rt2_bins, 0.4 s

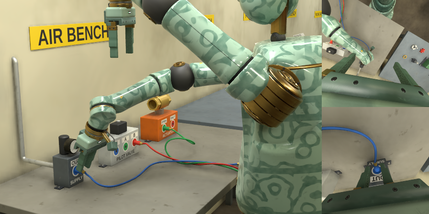R 645 -62 931, 39 -10 -91, 22 97 -1, 29. L 482 -3 1303, 0 0 -100, 0 100 0, 110. Base. Camera 7 1237 1434, 27 -94 -22, -96 -28 -1

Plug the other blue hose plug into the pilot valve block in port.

0 97 107 154 127 129 102 187 128 128 128 128 128 128 0 128 128 128
